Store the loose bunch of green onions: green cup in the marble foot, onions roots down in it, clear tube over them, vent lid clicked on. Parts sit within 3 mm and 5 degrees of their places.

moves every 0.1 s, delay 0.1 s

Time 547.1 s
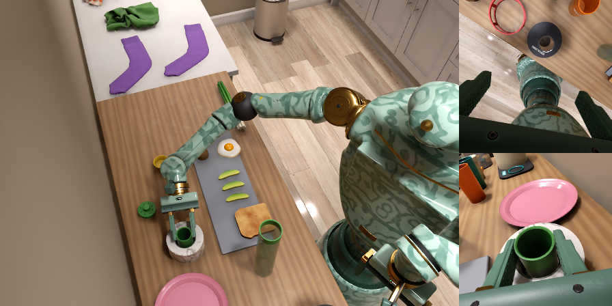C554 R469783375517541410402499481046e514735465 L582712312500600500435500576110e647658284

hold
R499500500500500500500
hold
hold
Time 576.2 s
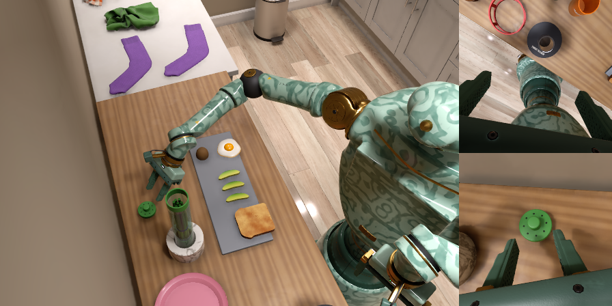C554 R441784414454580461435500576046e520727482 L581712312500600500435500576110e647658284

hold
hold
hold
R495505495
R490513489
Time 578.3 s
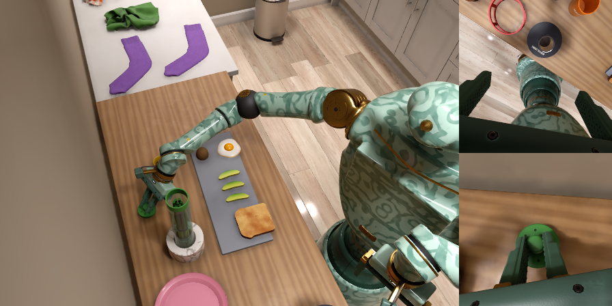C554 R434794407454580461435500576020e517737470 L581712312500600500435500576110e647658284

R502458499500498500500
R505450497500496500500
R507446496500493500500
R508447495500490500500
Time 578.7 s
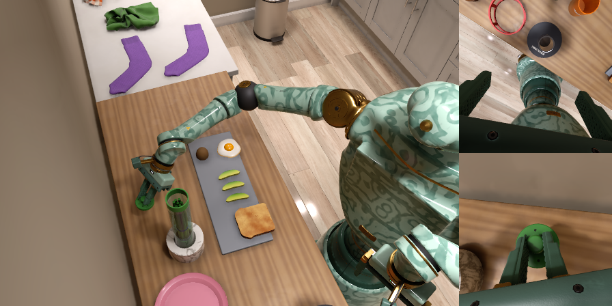C554 R435776406455580459432499573020e516728474 L581712312500600500435500576110e647658284

R508447495499489500500
R509447495499489500500
R509447495500489500500
R509447495500490500500
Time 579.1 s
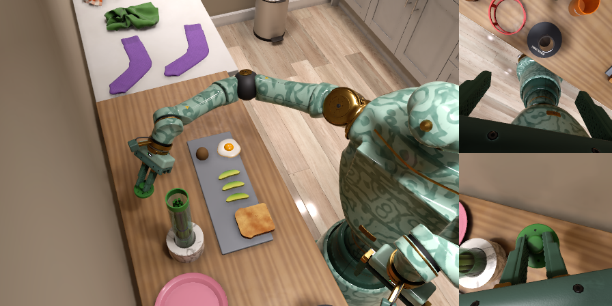C554 R438756404461580453423500563020e514722475 L581712312500600500435500576110e647658284

R509448495500490500500
R512449494500489500500
R517450491500489500500
R523454487500489500500
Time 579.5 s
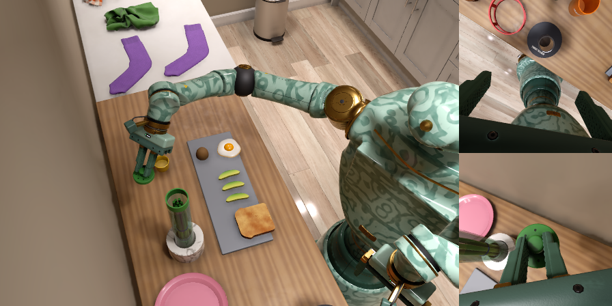C554 R442734402469580448414500551020e512715473 L581712312500600500435500576110e647658284

R530461483500490500500
R535470480500491500500
R536479480500492500500
R532487482500495500500
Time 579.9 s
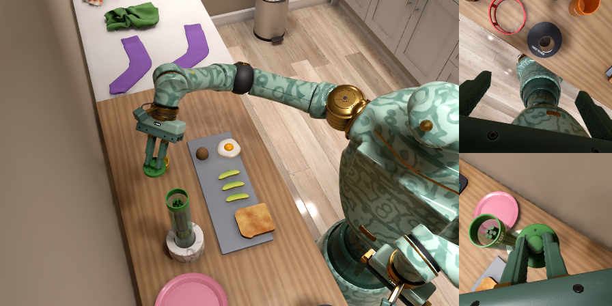C554 R456716393478580444407499536020e510709469 L581712312500600500435500576110e647658284

R523493486
R515497491500499499500
hold
hold
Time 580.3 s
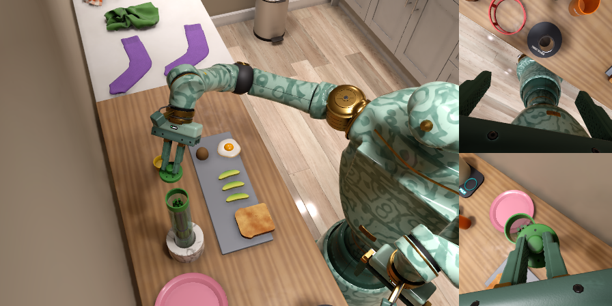C554 R465713388480580443406500533020e509709469 L581712312500600500435500576110e647658284

hold
R503503489
R506507478
R507511474
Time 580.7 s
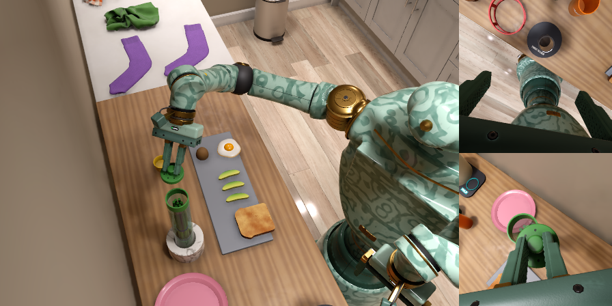C554 R465713386480580443406500533020e509710467 L581712312500600500435500576110e647658284

R506512477
R503513486
R502513494
R501512498499500500500
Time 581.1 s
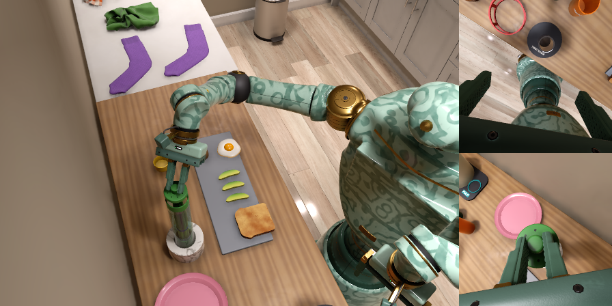C554 R467719377480580444406500533020e507712462 L581712312500600500435500576110e647658284

R501511500
R500510501
R500512501
R499512500
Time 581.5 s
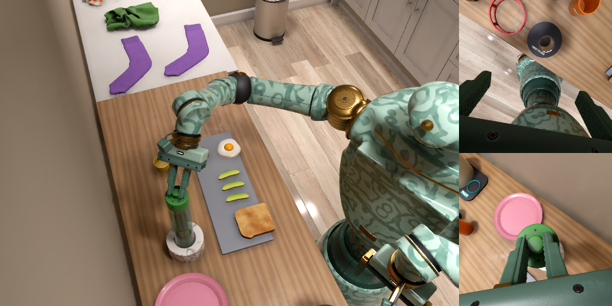C554 R468722376479579442406500533020e508714464 L582712312500600500435500576110e647658284

R499512500
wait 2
R499507500
R499503500502500498524
R499502499502500499500
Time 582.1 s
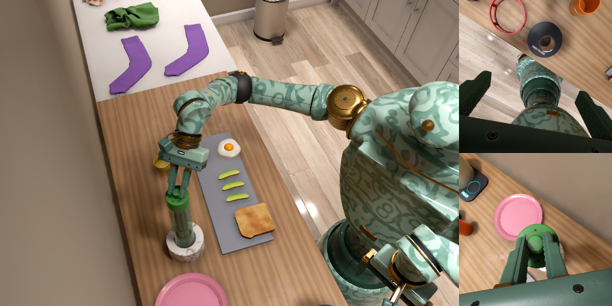C554 R468722377479578441406499533020e508715464 L582712312500600500435500576110e647658284

hold
hold
R500500502
R502491508
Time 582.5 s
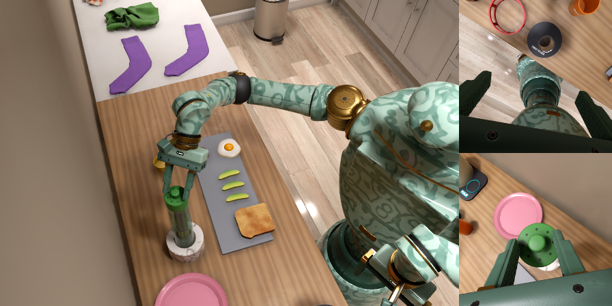C554 R468722376480579442406500533044e508714464 L581712312500600500435500576110e647658284

R505479516
R510466524
R512459530
R511459530
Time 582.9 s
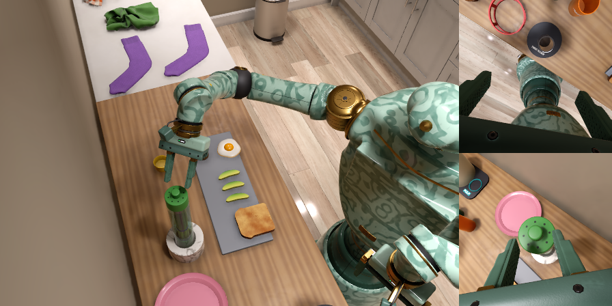C554 R470714382480579443406500533044e509710467 L581712312500600500435500576110e647658284

R510463527
R508472520
R505481513
R502491507
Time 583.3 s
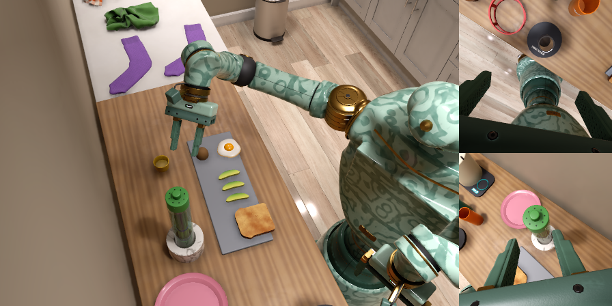C554 R474698394480579443406500533044e511703472 L581712312500600500435500576110e647658284

hold
hold
hold
hold
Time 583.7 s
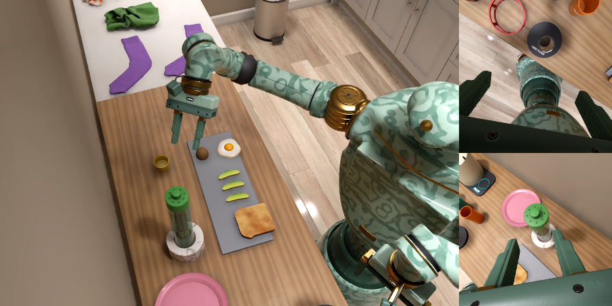C554 R474696395480580443406500533044e511703472 L581712312500600500435500576110e647658284

hold
hold
hold
hold
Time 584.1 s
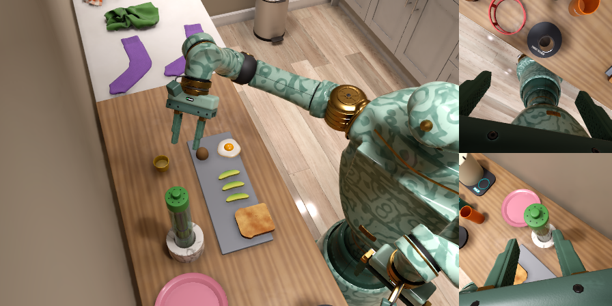C554 R474696395480580443406500533044e511703472 L581712312500600500435500576110e647658284

hold
hold
hold
hold
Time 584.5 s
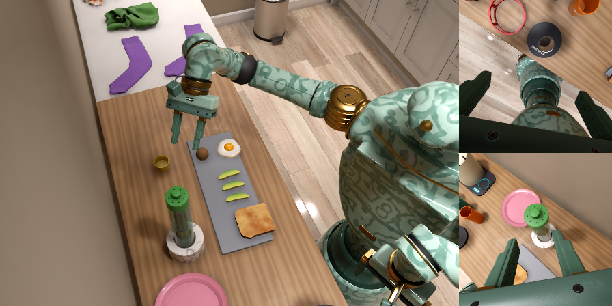C554 R474696395480580443406500533044e511703472 L581712312500600500435500576110e647658284

done
